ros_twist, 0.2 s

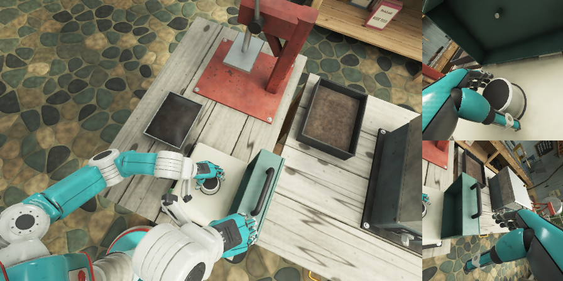R 415 11 350, 0 0 -100, 100 0 0, 63, tips 10 -8 81, 14 69 82, 3 70 83, -8 70 80, -19 69 68. L 446 133 112, 7 -26 -96, -100 -1 -7, 63, tips 10 8 81, 14 -69 82, 3 -69 83, -8 -68 81, -18 -66 69. Camera 371 15 762, 17 34 -93, 93 -35 5

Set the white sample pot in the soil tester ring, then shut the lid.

right_twist: {linear: {x: 0.000, y: 0.000, z: 0.000}, angular: {x: 0.00, y: 0.00, z: 0.00}}
right_gripper: {position: 0.063}
right_thumb: {thumb_x: 0.000, thumb_y: 0.000, thumb_z: 0.000}
right_index: {index_x: 0.000, index_y: 0.000, index_z: 0.000}
right_middle: {middle_x: 0.000, middle_y: 0.000, middle_z: 0.000}
right_ring: {ring_x: 0.000, ring_y: 0.000, ring_z: 0.000}
right_little: {little_x: 0.000, little_y: 0.000, little_z: 0.000}
left_twist: {linear: {x: 0.000, y: 0.000, z: 0.000}, angular: {x: 0.00, y: 0.00, z: 0.00}}
left_gripper: {position: 0.063}
left_thumb: {thumb_x: -0.001, thumb_y: -0.008, thumb_z: 0.001}
left_index: {index_x: 0.000, index_y: 0.000, index_z: 0.000}
left_middle: {middle_x: 0.000, middle_y: 0.000, middle_z: 0.000}
left_ring: {ring_x: 0.000, ring_y: 0.000, ring_z: 0.000}
left_little: {little_x: 0.000, little_y: 0.000, little_z: 0.000}
